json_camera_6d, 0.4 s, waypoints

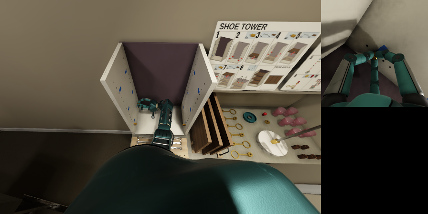R -165 -24 841, -97 -14 20, -14 -34 -93, 5, tips 0 -10 151, 10 6 150, -9 5 151. Base. Head -23 56. Camera 771, 0 -56 -83
{"arm": {"position": [-0.165, -0.024, 0.841], "rotation": [-0.199, 0.931, -0.307, -0.142, -0.338, -0.931], "gripper": 0.005, "thumb": [0.000, -0.010, 0.151], "index": [0.010, 0.006, 0.150], "middle": [-0.009, 0.005, 0.151]}, "base": [0.000, 0.000, 0.000], "head": [-0.402, 0.976]}

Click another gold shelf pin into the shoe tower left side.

{"arm": {"position": [-0.164, -0.024, 0.841], "rotation": [-0.197, 0.931, -0.307, -0.141, -0.337, -0.931], "gripper": 0.003, "thumb": [0.000, 0.000, 0.146], "index": [-0.003, -0.001, 0.143], "middle": [0.004, -0.003, 0.143]}, "base": [0.000, 0.000, -0.001], "head": [-0.401, 0.976]}
